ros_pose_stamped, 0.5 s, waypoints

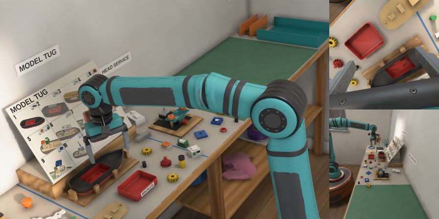R 561 367 189, 0 0 -100, 0 100 0, 110. Camera -713 709 1051, 80 -35 -49, -46 -88 -12
pose: {position: {x: 0.5611, y: 0.3673, z: 0.1887}, orientation: {x: 0.000, y: -1.000, z: 0.001, w: 0.001}}
gripper: {position: 0.1100}

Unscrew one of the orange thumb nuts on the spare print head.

pose: {position: {x: 0.5837, y: 0.3364, z: 0.1866}, orientation: {x: 0.010, y: -0.998, z: -0.003, w: -0.066}}
gripper: {position: 0.1020}
